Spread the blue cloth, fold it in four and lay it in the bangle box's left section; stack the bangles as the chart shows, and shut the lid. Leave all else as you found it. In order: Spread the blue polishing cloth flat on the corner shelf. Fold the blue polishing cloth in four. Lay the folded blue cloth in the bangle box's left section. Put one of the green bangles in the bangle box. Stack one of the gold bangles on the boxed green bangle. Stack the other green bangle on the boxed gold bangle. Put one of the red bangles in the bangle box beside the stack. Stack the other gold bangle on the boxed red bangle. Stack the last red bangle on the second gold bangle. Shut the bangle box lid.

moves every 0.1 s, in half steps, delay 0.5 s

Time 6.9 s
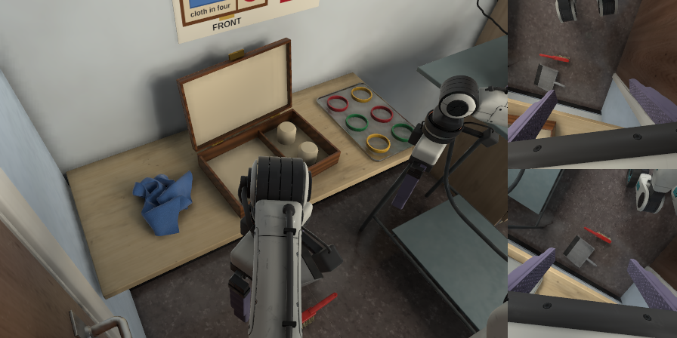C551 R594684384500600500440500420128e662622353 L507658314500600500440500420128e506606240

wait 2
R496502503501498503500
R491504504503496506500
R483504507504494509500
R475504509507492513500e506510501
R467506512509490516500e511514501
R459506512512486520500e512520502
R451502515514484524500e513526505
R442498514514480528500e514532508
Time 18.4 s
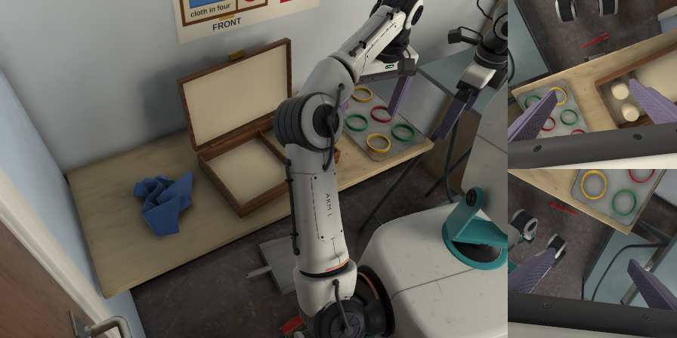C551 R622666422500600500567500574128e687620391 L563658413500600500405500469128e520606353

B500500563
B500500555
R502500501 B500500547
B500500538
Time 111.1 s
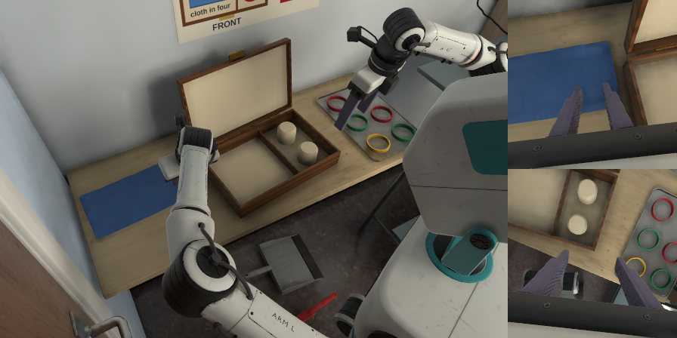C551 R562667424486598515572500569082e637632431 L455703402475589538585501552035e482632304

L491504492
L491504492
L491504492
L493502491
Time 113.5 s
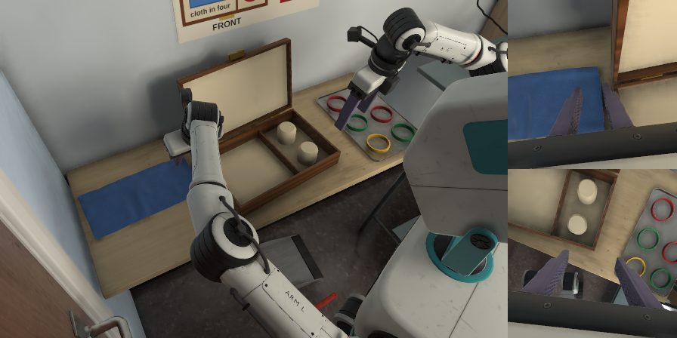C551 R562667424486598515573500569082e637632431 L457698416472589536585505553035e490636318

L499506498500500500482
L496506498
L493506495500500500481
L493506495
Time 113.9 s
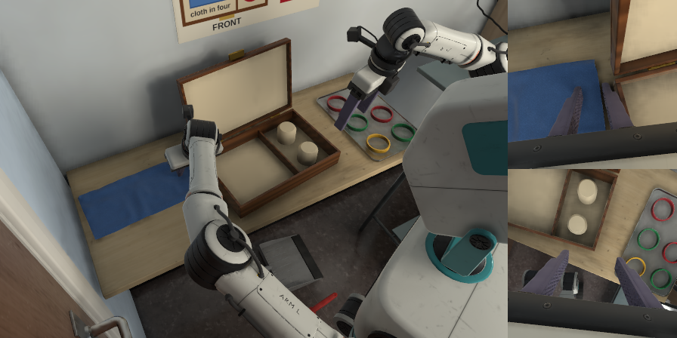C551 R562667424486598515573500569082e637632431 L457709416475589538587504548035e488639317

L492506493497500500495
L489506493
L489506493
L488506492
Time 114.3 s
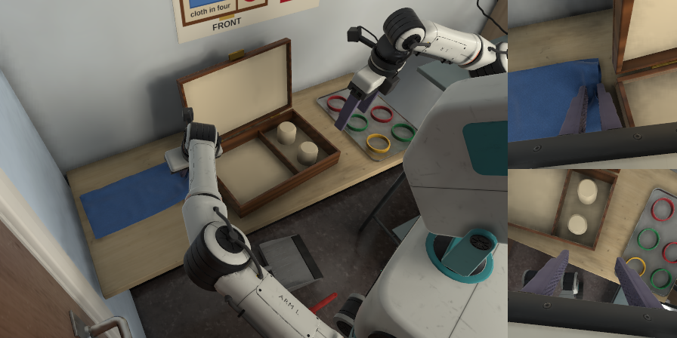C551 R562667424486598515573500569082e637632431 L457710415474589538587504548017e487640317

L489506493
hold
L499504498
L509492505
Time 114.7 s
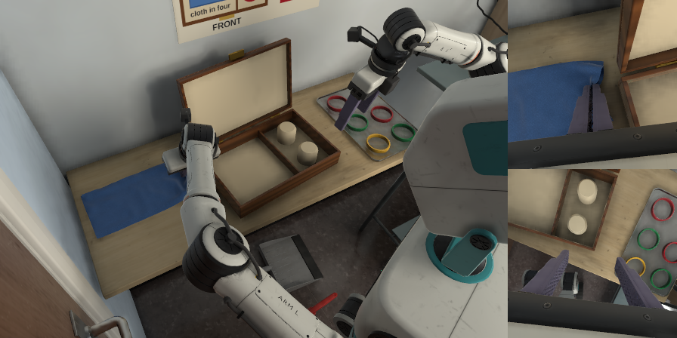C551 R562667424486598515573500569082e637632431 L455710415474589538587505548003e487640316

L523478512
L531466516
L530466515
L519478511502500499500
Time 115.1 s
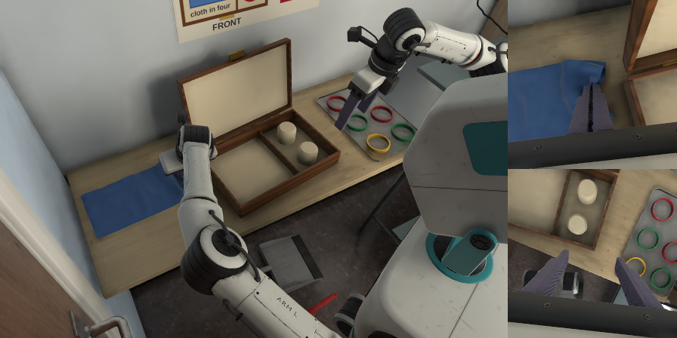C551 R562667424486598515573500569082e637632431 L453710414474589538588505548003e486640315

hold
hold
hold
hold
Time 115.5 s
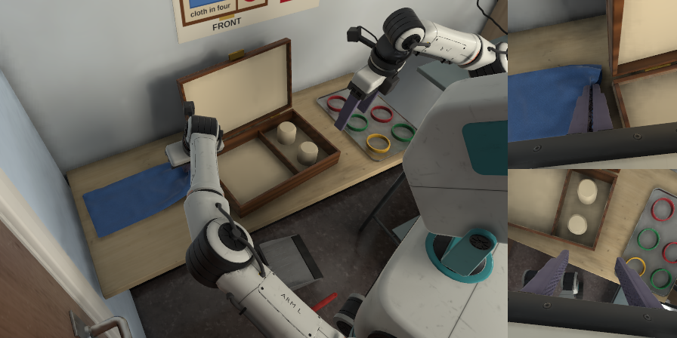C551 R562667424486598515573500569082e637632431 L457706416474589537587505548003e488638317

hold
L480488488498498501500
L457474475498498504500
L438462465499498506500
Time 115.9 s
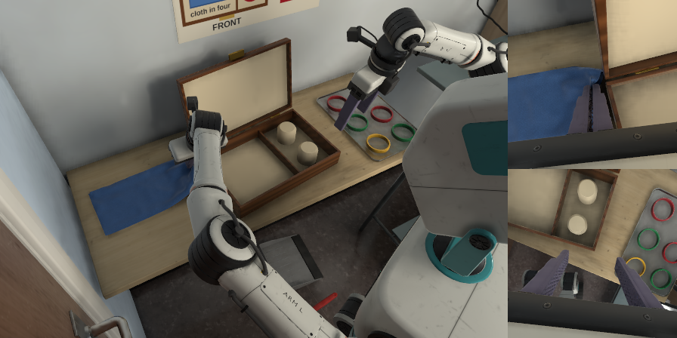C551 R562667424486598515573500569082e637632431 L460704417475589538587504548003e489637318

L427458456499498506500
L419462450498498507500
L415472448498498507500
L412488448499498508500
L412506448499498508500
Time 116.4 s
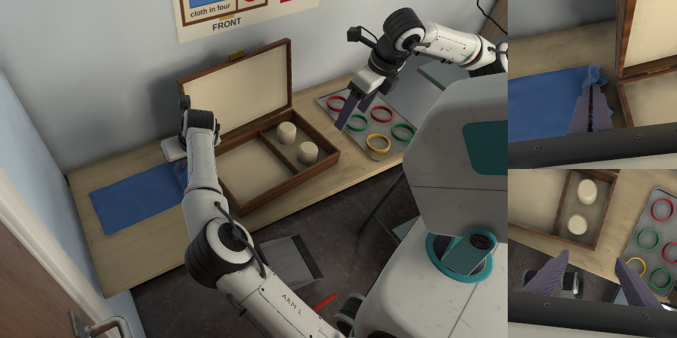C551 R562667424486598515573500569082e637632431 L454700414473589537587506549003e488636316

L414526451498496507500
L418542453498496507500
L425550455499498508500
L433552458
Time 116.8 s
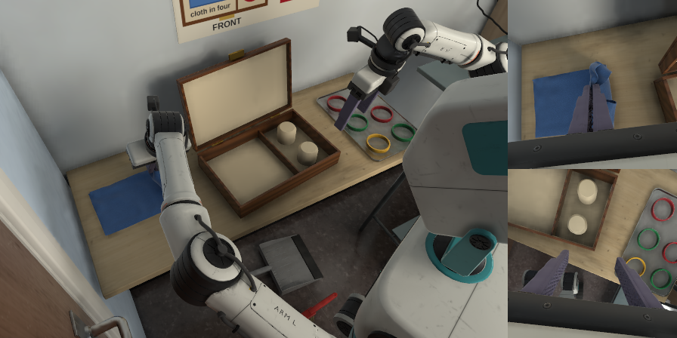C551 R562667424486598515573500569082e637632431 L438693404468588536586510550003e484634309

L447544468498500504500
L463530479498498504527
L481514489
L493504495
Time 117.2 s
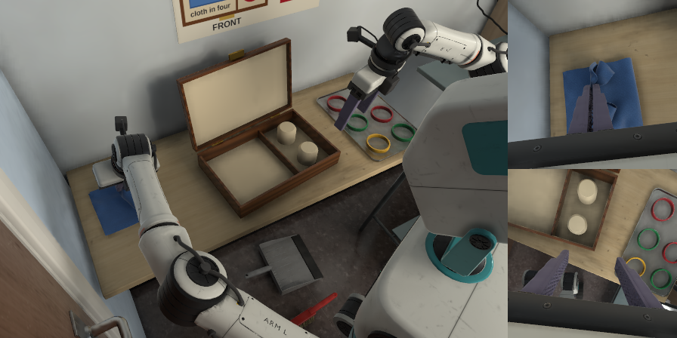C551 R562667424486598515573500569082e637632431 L419698393463587534584515552003e479639303

hold
L500500500
hold
L500500500
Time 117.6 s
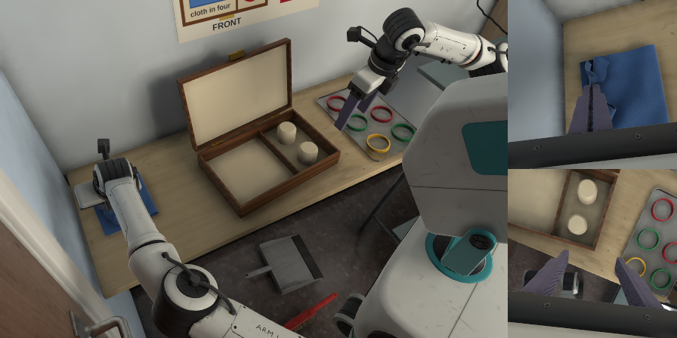C551 R562667424486598515573500569082e637632431 L407708385460585533583519552003e476645301

L492498496494498505500
L483496491486496508500
L478496489480494513500
L480498488475492517500
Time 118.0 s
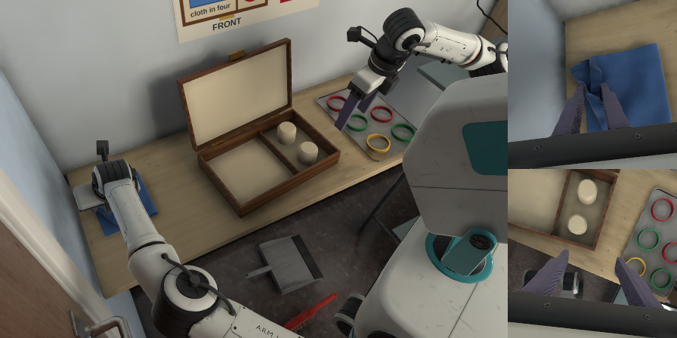C551 R562667424486598515573500569082e637632431 L407708385460585533583519552030e476646301

L490484490480492513500
L502466493486496508518
L518452501494498502500
L537450511500500497500
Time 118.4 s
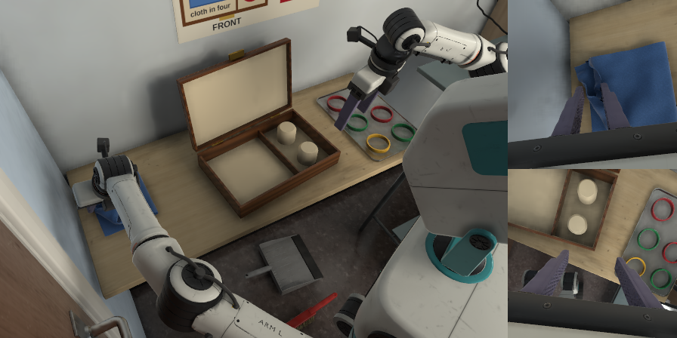C551 R562667424486598515573500569082e637632431 L404707384455585526581526553030e477646304

L557466529508504488500
L568486543515508478500
L577498554519510472500e501492502
L579502557517510473500e503496507
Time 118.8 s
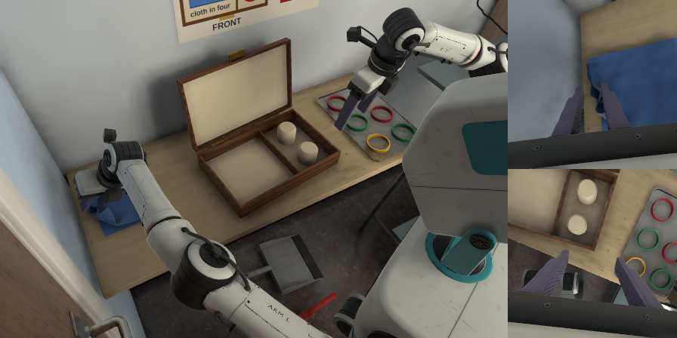C551 R562667424486598515573500569082e637632431 L403702382447584513576540551031e482645312

L570500549514508479500e502500509
L553500537510506484500e502502506
L529502520507504489500
hold
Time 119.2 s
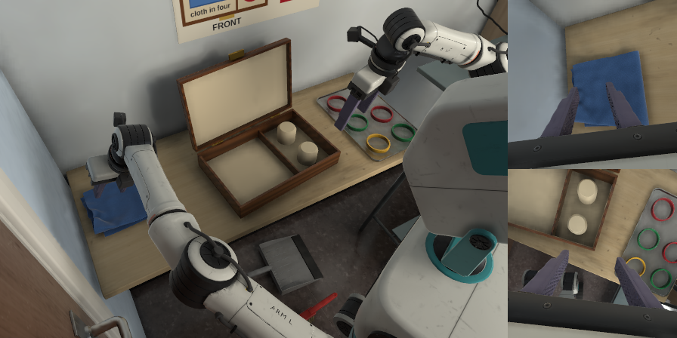C551 R562667424486598515573500569082e637632431 L414696388455587520581530551048e483640310

hold
hold
L496520495499498498496
L495542491498496497500
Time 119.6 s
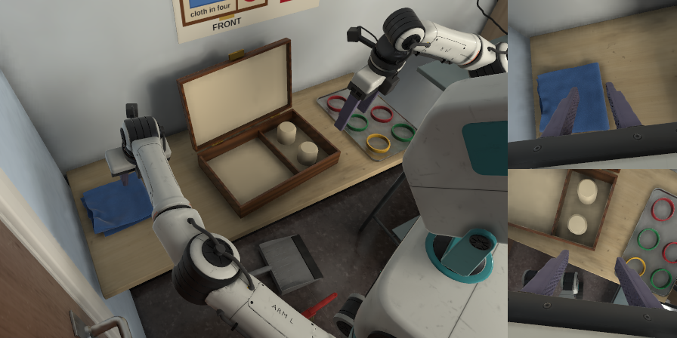C551 R562667424486598515573500569082e637632431 L429696399472591532587510548048e483639311

L496552488498494497500
L497550490499496496500
L499544493500498497500
L500534497500498500491
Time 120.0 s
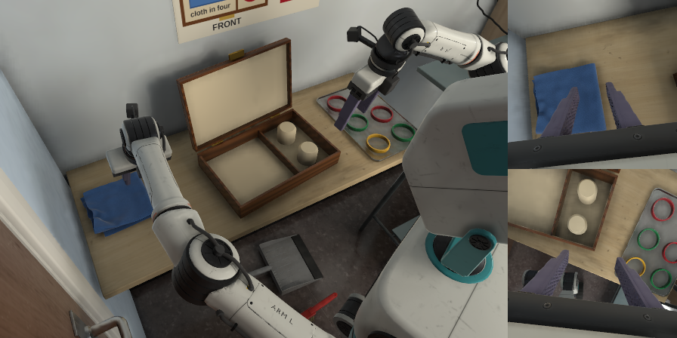C551 R562667424486598515573500569082e637633431 L430697399473591533587508548048e483639311

L500518500500500500500
L500506500500502500491
L496504498
L493504495499500498490
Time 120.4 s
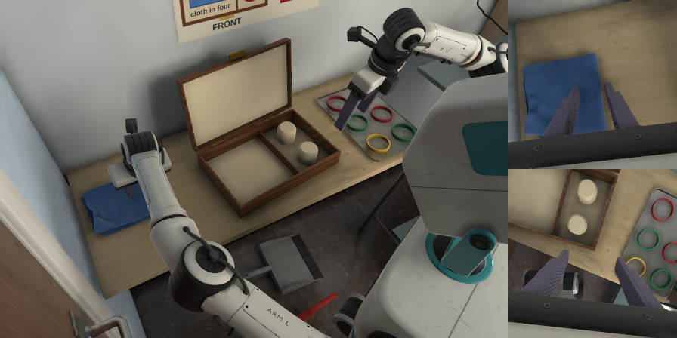C551 R562667424486598515573500569082e637633431 L429708397475592531586506551044e481644310

L491504495
L492506493500500500491
L489506493
L489506493500500500495
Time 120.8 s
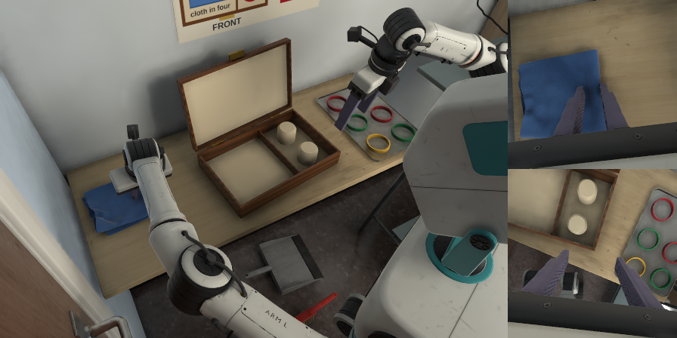C551 R562667424486598515573500569082e637632431 L429710397475592531586507551027e481645309

L489506493
L491506495
L491508495
L492508493
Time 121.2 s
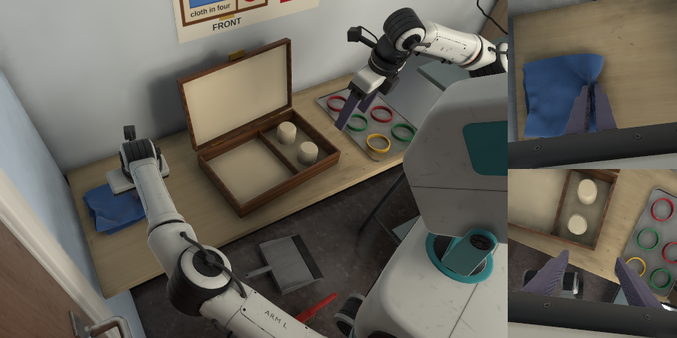C551 R562667424486598515573500569082e637633431 L427710396475592531586507551009e480646309

hold
L498506497497500500490
L500496500
L504482502
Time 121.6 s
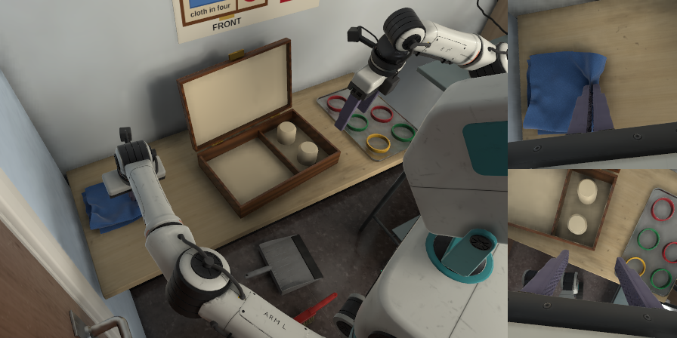C551 R562667424486598515573500569082e637633431 L425710395475592531586506551004e480646309

L509464505
L513454507
R500500500 L512458508
L509468505
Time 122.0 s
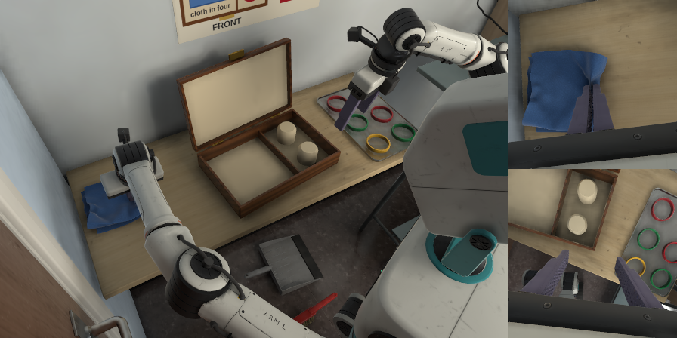C551 R562667424486598515573500569082e637633431 L424710394475592531586507551004e480646309

L505480503
hold
hold
hold
